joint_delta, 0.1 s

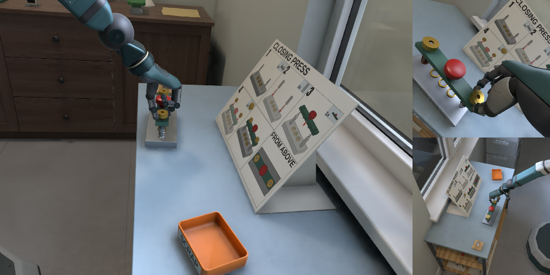R joints 15 29 106 8 0, 632 -133 96, 0 0 -100, 97 -25 0, 12, tips 7 26 124, 23 61 126, 7 44 71. Torso joints 485. Camera 287 -837 502, 49 71 -51, 85 -51 10

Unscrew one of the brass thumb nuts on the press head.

R500500500500499488t500517498i500486496m500500500
